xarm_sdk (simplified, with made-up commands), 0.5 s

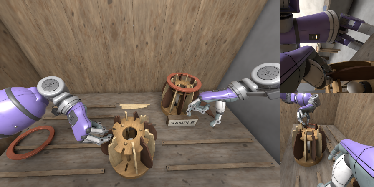R 383 -242 225, -32 26 -91, 55 83 5, 45, tips 15 6 121, 15 88 122, 6 43 74, -10 40 66. L 340 102 214, 9 -72 -69, 97 23 -11, 1, tips 15 -37 124, 24 -52 126, 6 -54 125, -10 -43 56. Base. Camera 148 -4 557, 76 -4 -64, -5 -100 0
right.set_servo_cartesian([383.1, -242.2, 225.5, 176.9, -24.3, 147.9])
right.set_gripper_position(396)
right.move_thumb(14.6, 5.7, 121.4)
right.move_index(14.9, 87.7, 121.9)
right.move_middle(6.1, 43.2, 73.7)
right.move_ring(-9.8, 40.0, 66.1)
left.set_servo_cartesian([339.6, 102.1, 213.7, -170.7, 45.4, 110.0])
left.set_gripper_position(10)
left.move_thumb(14.7, -36.9, 123.9)
left.move_index(24.1, -52.0, 125.7)
left.move_middle(6.1, -53.9, 125.1)
left.move_ring(-10.0, -42.8, 56.3)
base.move(0.0, 0.0, 0.0)

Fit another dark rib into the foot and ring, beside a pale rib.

right.set_servo_cartesian([382.7, -241.9, 225.3, 177.0, -24.4, 148.0])
right.set_gripper_position(395)
right.move_thumb(14.3, 5.6, 121.3)
right.move_index(14.9, 87.8, 121.9)
right.move_middle(6.2, 43.3, 73.6)
left.set_servo_cartesian([340.4, 101.6, 209.2, -171.0, 44.8, 109.8])
left.set_gripper_position(53)
left.move_thumb(14.6, -33.8, 124.3)
left.move_index(24.0, -55.2, 125.9)
left.move_middle(6.3, -56.9, 125.1)
left.move_ring(-10.0, -42.0, 56.8)
